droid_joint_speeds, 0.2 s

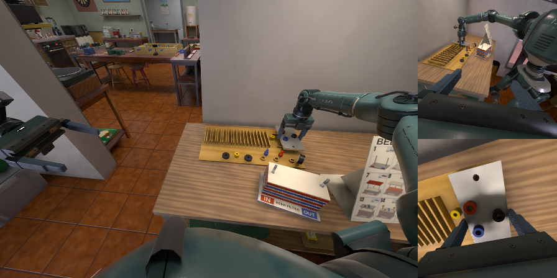R joints 94 52 -122 49 -68 71 12, 535 -519 48, -1 0 -100, -33 -94 0, 88. L joints 61 67 -56 89 -28 89 -84, 417 245 259, -23 -93 -29, -97 25 -2, 110. Torso joints 419. Base. Camera 112 -19 504, 73 -16 -67, -21 -98 0

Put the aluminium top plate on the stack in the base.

[0.48, 0.13, 0.04, 0.20, -0.13, 0.44, 0.07, 0.28, 0.00, -0.01, 0.00, 0.00, 0.00, 0.00, 0.00, 0.00, 0.000, 0.000, 0.000, 0.00]
